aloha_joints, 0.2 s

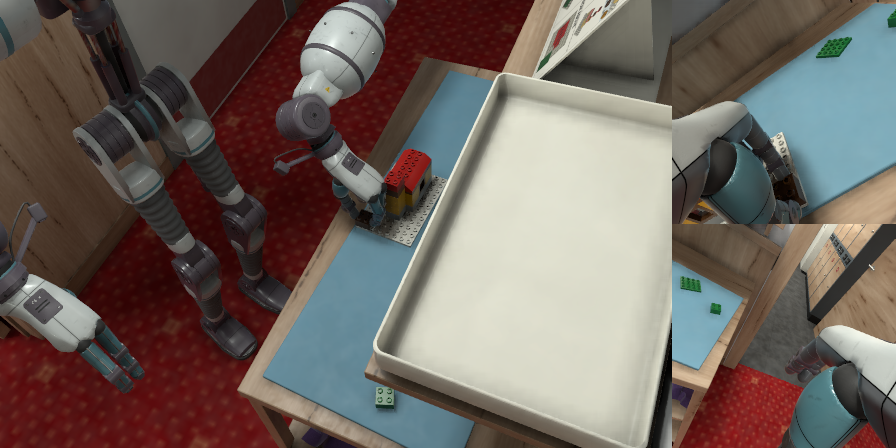R joints -32 66 31 136 49 -63 34, 428 -436 249, 1 1 -100, 100 1 1, 119, tips 21 -14 152, 30 130 154, 6 130 155. L joints 59 45 -95 121 11 -82 99, 505 107 41, 3 0 -100, -98 -18 -3, 13, tips 22 -34 153, 24 -80 154, 9 -56 79. Torso joints 567. Base. Camera 1048 -470 1096, -44 40 -80, 78 62 -12
[1.035, 0.785, -1.656, 2.109, 0.191, -1.427, 1.725, 0.11, 0.022, -0.034, 0.153, 0.024, -0.080, 0.154, 0.009, -0.056, 0.079, -0.565, 1.153, 0.534, 2.369, 0.864, -1.103, 0.595, 1.00, 0.021, -0.014, 0.152, 0.030, 0.130, 0.154, 0.006, 0.130, 0.155, 0.567, 0.000, 0.000, 0.000]

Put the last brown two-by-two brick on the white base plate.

[1.035, 0.785, -1.655, 2.110, 0.194, -1.430, 1.723, 0.00, 0.022, -0.036, 0.152, 0.024, -0.078, 0.154, 0.009, -0.055, 0.080, -0.565, 1.153, 0.533, 2.369, 0.863, -1.103, 0.595, 1.00, 0.021, -0.013, 0.152, 0.030, 0.130, 0.154, 0.006, 0.130, 0.155, 0.567, 0.000, 0.000, 0.000]
